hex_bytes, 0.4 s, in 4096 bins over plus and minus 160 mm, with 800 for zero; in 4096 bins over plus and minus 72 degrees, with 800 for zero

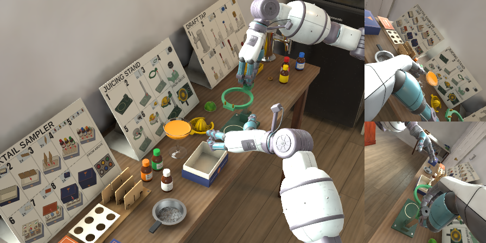R 245 946 1428, 1 100 0, -57 0 -82, 23, tips 22 36 153, 34 79 154, 9 81 154. L 153 923 1117, -12 35 93, 92 -31 23, 119, tips 21 13 152, 30 -130 154, 6 -130 154. Base. Camera 1163, 0 63 78, 100 0 0

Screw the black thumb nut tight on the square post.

7FE8098017FD8039B1EE18047D3808800800800800800800800800800800800800000800800800800800800800800800800800800
